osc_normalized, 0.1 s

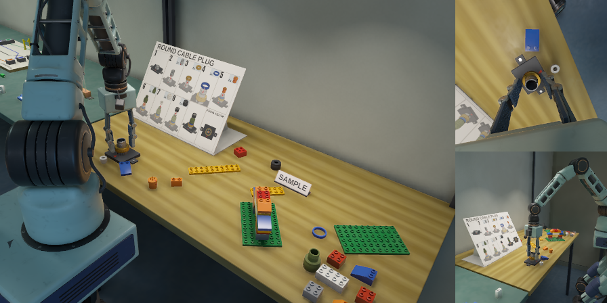R 438 317 49, -1 0 -100, -93 36 1, 53. Base. Camera -255 -509 661, 73 45 -52, 56 -83 6

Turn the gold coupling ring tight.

[0.000, 0.000, 0.000, 0.003, 0.005, 0.360, 0.24, 0.000, 0.000, 0.000]
